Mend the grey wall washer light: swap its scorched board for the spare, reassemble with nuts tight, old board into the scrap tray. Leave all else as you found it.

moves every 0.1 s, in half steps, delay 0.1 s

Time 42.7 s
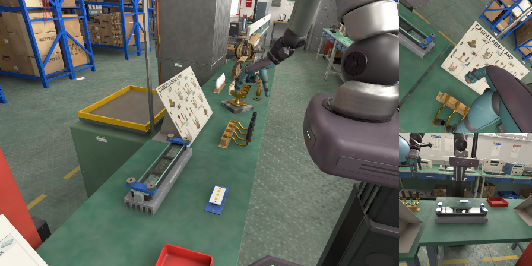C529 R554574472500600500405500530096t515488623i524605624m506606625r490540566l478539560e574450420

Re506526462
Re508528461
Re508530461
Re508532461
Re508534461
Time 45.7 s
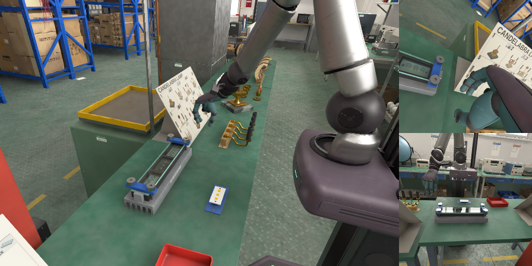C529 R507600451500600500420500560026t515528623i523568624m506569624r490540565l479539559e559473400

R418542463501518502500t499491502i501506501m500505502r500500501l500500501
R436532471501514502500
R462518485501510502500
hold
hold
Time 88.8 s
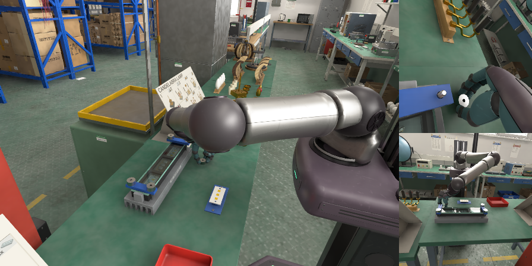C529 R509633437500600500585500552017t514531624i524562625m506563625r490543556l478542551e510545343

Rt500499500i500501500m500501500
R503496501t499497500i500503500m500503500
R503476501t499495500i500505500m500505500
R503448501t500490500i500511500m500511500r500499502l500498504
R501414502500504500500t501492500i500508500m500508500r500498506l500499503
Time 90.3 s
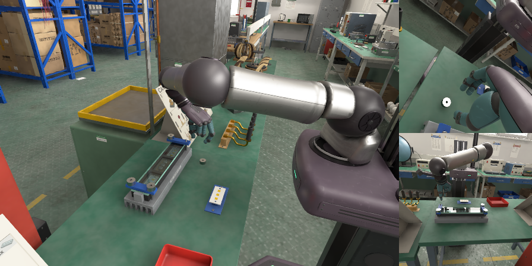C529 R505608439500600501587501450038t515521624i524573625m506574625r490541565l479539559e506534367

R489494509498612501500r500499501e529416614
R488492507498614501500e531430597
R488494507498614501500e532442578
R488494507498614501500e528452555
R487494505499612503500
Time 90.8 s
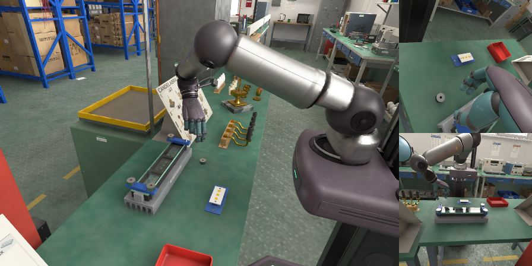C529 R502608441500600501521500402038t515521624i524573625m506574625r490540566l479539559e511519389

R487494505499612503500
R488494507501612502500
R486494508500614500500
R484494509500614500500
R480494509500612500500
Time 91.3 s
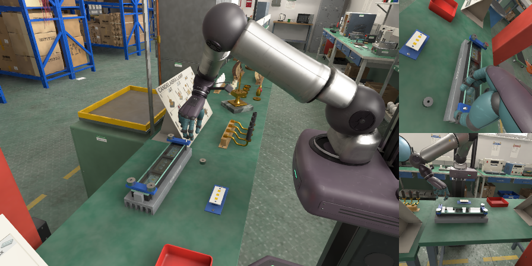C529 R499607442500600500449501414038t515521624i524573625m506574625r490540566l479539559e515511392

R474494510501612502500e508472448
R466494512501612502500
R459494516501612502500
R449494519501612502500
R443494520502612499500e502494409
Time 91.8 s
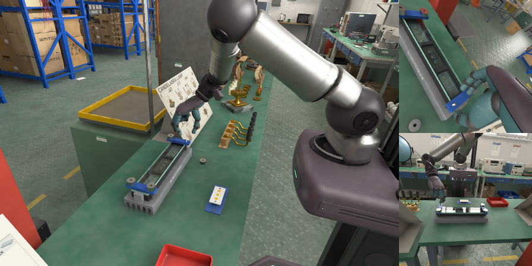C529 R491606445500600499401500489038t515521624i524573625m506574625r490540566l479539559e517504382

R436494521502612499500e501504406
R436496521503606501500e500512413
R446508518504586503500e495522437
R462520514503560501500e489528460
R479520507503534501500
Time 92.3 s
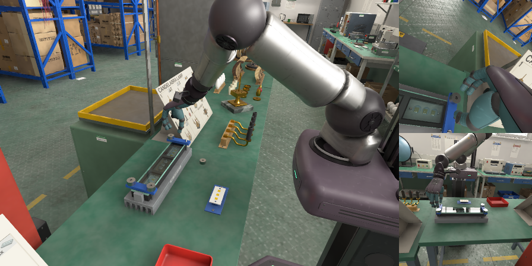C529 R479606449500600499420501560038t515521624i524573625m506574625r490540566l479539559e517505365

hold
R498504501
hold
hold
R503510501
R503520501
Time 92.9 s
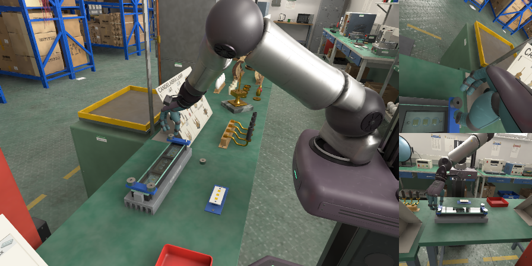C529 R477608450500600500426500568038t515521624i524573625m506574625r490540566l479539559e516508363

R503528501
R502528499
hold
R503508501
hold
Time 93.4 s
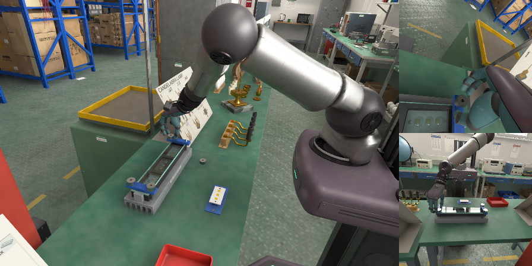C529 R477613450500600500426500567038t515521624i524573625m506574625r490540566l479539559e514511363

hold
hold
R502498499500498500500t500505500i500496500m500495500
hold
Rm500495500
R501498502500498500500t500504500i500496500m500495500
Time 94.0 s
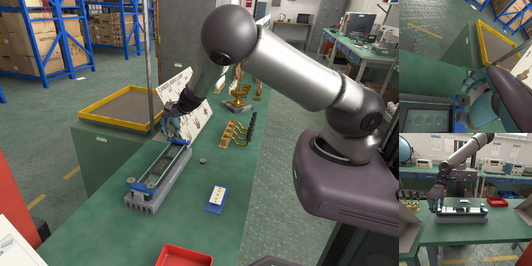C529 R477613450500600500426500567031t515524624i524570625m506570625r490540566l479539559e514511363

Rt500504500i500496500m500495500
R501500502500498500500t500504500m500495500
R503500501t500504500i500496500m500495500
R503500501500492500500t500499500i500496500m500495500
R503500501500456500500m501500500
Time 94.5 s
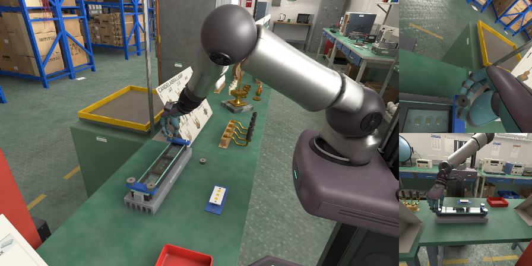C529 R477613450500600500425500566021t515528625i524565625m506564626r490540566l479539559e514511364

R503500501500416500500i500496500e486516561
R503500501500386500500i500498500m500500499
R504498503500372500500t500507498i499498499m500494498
R504496503498366501500t501514496i498495498m499491497r500500497l500500497e489534611
R505496502498364501500t501519495i498494498m499490497
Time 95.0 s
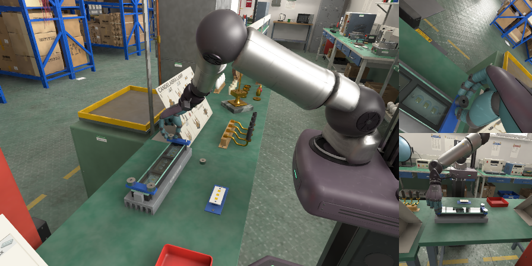C529 R477614450501600501401501514020t515527624i524562625m506563625r490540566l479539559e512514376

R505496502498364501500i499493498r500500497
R505496502498366501500r500500497l501501498
R504498500497366499500t499516495l501501498
R503498501497364499500r500500497l501501498
R503498501497364499500t498515495r500500497l500500498
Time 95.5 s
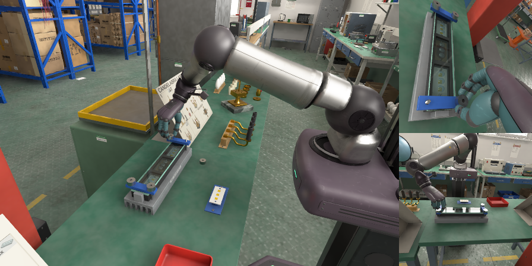C529 R477613450500600501434501425017t517530624i524562625m505561626r490540561l479540555e510523396

R504498500497364499500
R503498501499366498500r500501497l500500498e501554531
R503498501500366500500
R503496501500366500500
R503498501500366500500m501491496r500501499l500501499
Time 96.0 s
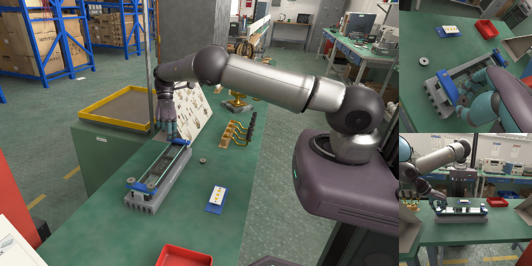C529 R477613450499600500528500404017t515530624i524562625m505561626r490541557l479540553e510535405

R502498499502366499500t499513496i499495498m501492496l500501499
R502498499501366497500t498510497i499496499m501493497r500501499
R500498500501366497500r499501499l500501499
R500498500499366498500t499513497e484498372
R500498500500364500500t500515496i499495498m499492496r500501499
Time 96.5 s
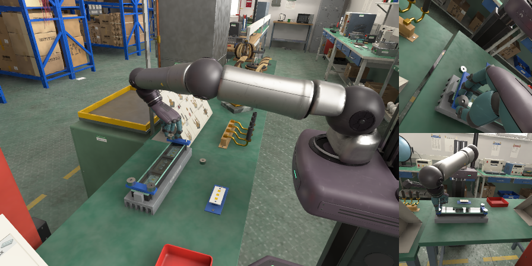C529 R477613450499600500596501471017t514529624i523561625m507562625r490542556l478542551e506540391

R502498499500364500500t500516495i499494498m499491496e501488349
R502498499502364499500r500501500e512494345
R502498499502364499500e520492359
R502496499503364501500
R504496500503364501500
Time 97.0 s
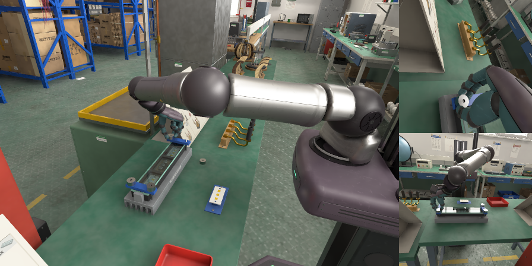C529 R477613450500600498576501565017t514530624i523562625m506562625r490543556l478542551e506537360

R504498500503366501500
R504498500503374501500
R504498500504410503500
hold
hold
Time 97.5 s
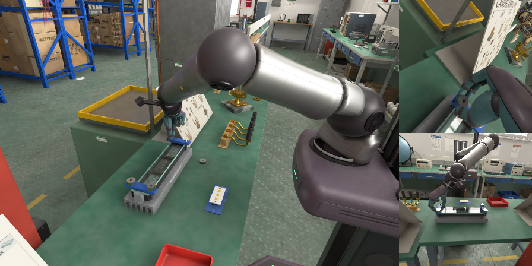C529 R477613450501600499493501600017t515530624i524562625m506562625r490543556l478542551e513517354

hold
Rt500513497i499495499
R503498501498500501500t499510497i500496499m500493497
hold
Rt499510497
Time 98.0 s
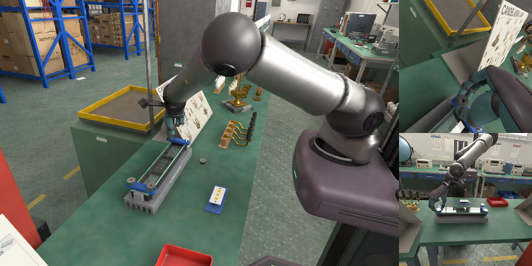C529 R477613450501600500486500599017t515530624i524562625m506562625r490543556l478542551e514514355

hold
Rt499505499i499498500m500496499
R503496501t500501500i499500500m500499500
R503496501500502500500t500498500i500502500m500502500
Rt500496500i500504500m500504500
R503498501500526500500t500491500i500510500m500511499r500499502l500499501
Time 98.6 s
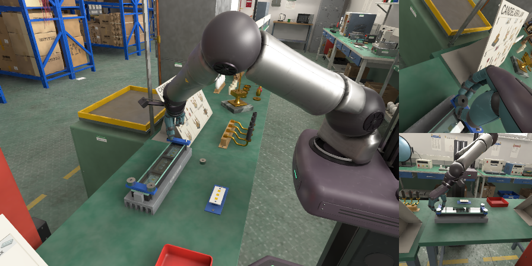C529 R477613450501600500487500599021t515528624i524564625m506563626r490543556l478542551e514513356

R503498501500568500500i500510500r500497504l501498505
R502498499500606500500t500495500i500506500m500507500r500499505l500499503e465630467
R500496500500628500500t500499500i500502500m500502500r500499503l501498505
R503496501502636499500r500501504l500500503
R505498504502638499500
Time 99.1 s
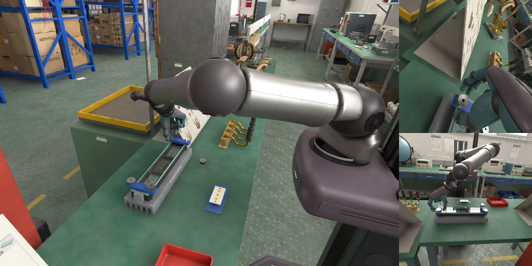C529 R477613450499600499545501589038t515520624i524573625m506574625r490541561l478540556e510531350

R505500502501636497500r500501503l500500502
R505500502499634498500r500500502
R505498502497632499500
R504496503497632499500r500499501l501500501
R504496503497634499500r500499501
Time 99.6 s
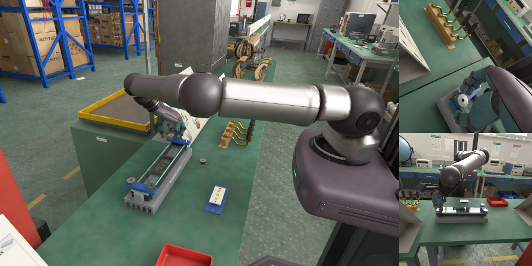C529 R477613450499600501599501511038t515520624i524573625m506573625r490542565l478540558e504543373

R506498503498634501500e519492642
R506496503498636501500r500499501l500499501e529472623
R504494503497638504500e529458603
R501494502497640504500
R501494502497640502500
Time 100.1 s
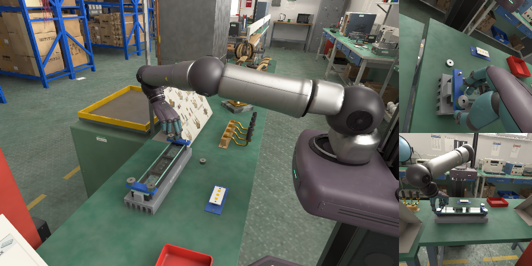C529 R477613450500600501563501422038t515520624i524573625m506573625r490540566l479539560e508540400

R500496500498640501500
R502496499499642503500
R502498499499640503500
R502496499499640503500
R503498501499636503500
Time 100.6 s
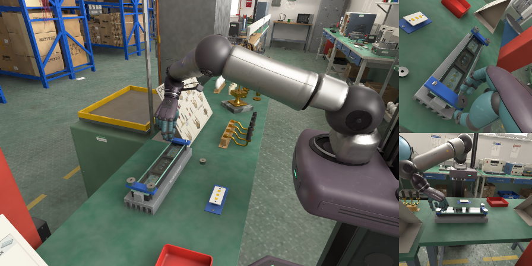C529 R477613450500600501476501403038t515520624i524573625m506573625r490540566l479539560e511528403

R502498499501632502500
R502498499500630500500
R502498499500628500500
R504498500500628500500
R504500500503628501500
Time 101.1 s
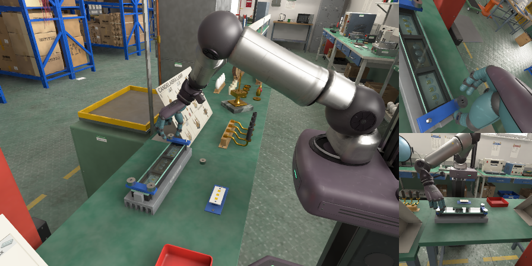C529 R477613450501600500403500476038t515520624i524573625m506573625r490540566l479539560e512515389

R504500500503630501500e509474392
R504500500502632499500
R503498501503610501500
R501496502503568501500
R501496502503530501500
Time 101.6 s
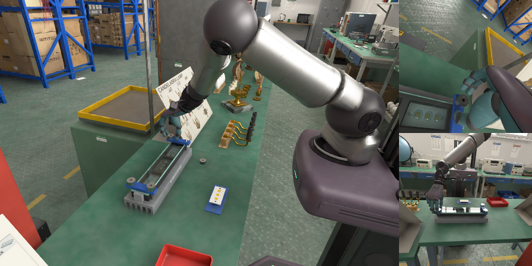C529 R477613450500600499421501561038t515520624i524573625m506573625r490540566l479539560e515508369

hold
R500500500
hold
Rt500505500i500495500m500495500
hold
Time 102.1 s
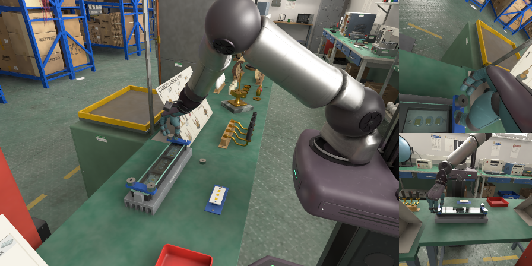C529 R477613450500600500426500567038t515520624i524573625m506573625r490540566l479539560e516507367

Rt500505500i500494500m500495500
R503500501500498500500t500504500i500494500m500495500
Rt500504500i500495500m500495500
R503500501500498500500t500504500i500494500m500495500
Rt500504500i500494500m500495500
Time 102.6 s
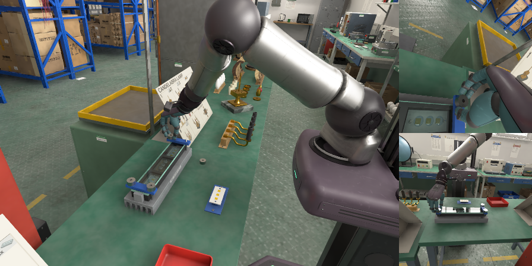C529 R477613450500600500425500566022t515528624i524564626m506565625r490540566l479539560e515507367

R503498501500498500500t500500499i500499500m500499500
R503500501500492500500t500506498i499497498m500497498r500500499l500500499
R503500501500456500500t501513496i498494497m500495497r500500497l501500497e489514522
R503500501500416500500t502517495i498491497m499492497
R503498501500386500500t501516496r500500497l501501497
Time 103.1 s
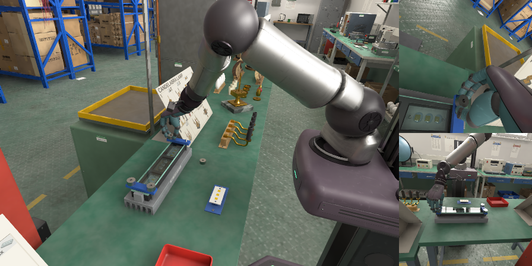C529 R477613450501600500417501555018t515530624i524562625m506563625r490540564l479539558e515508368

R503498501499374503500r500500497l501501497e487528601
R503498501499370503500
R504498503498370501500t500516495m501494497r500500497l500500498
R504498503498372501500r500500497l500500498
R504498503498372501500
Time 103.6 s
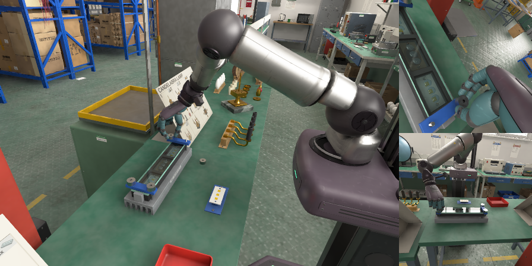C529 R477613450501600501405501467017t516529624i523561625m506562625r490540560l479540554e512514387

R503498501498370501500t499516495m500495498r500501498l500501498
R503498501498368501500
R503498501497366499500
R503498501499364498500t498516495r499501499l500501499
R503498501499362498500
